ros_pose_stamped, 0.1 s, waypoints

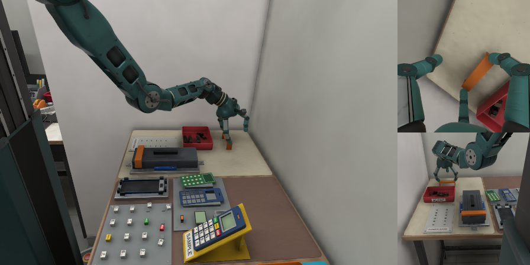R 591 261 45, 34 -2 -94, -94 5 -34, 96, tips 0 -53 153, 51 29 152, -50 29 152. Base. Camera 280 -575 496, 17 87 -46, 99 -16 5
pose: {position: {x: 0.5914, y: 0.2615, z: 0.0447}, orientation: {x: -0.679, y: 0.713, z: -0.125, w: 0.119}}
gripper: {position: 0.0955}
thumb: {thumb_x: 0.0000, thumb_y: -0.0526, thumb_z: 0.1526}
index: {index_x: 0.0506, index_y: 0.0292, index_z: 0.1523}
middle: {middle_x: -0.0496, middle_y: 0.0286, middle_z: 0.1525}
base: {forward: 0.0000, left: 0.0000, turn_left: 0.000}

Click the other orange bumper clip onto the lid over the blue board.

pose: {position: {x: 0.5909, y: 0.2618, z: 0.0422}, orientation: {x: -0.679, y: 0.714, z: -0.127, w: 0.120}}
gripper: {position: 0.0796}
thumb: {thumb_x: 0.0000, thumb_y: -0.0498, thumb_z: 0.1526}
index: {index_x: 0.0351, index_y: 0.0202, index_z: 0.1512}
middle: {middle_x: -0.0341, middle_y: 0.0201, middle_z: 0.1514}
base: {forward: 0.0001, left: 0.0000, turn_left: 0.000}
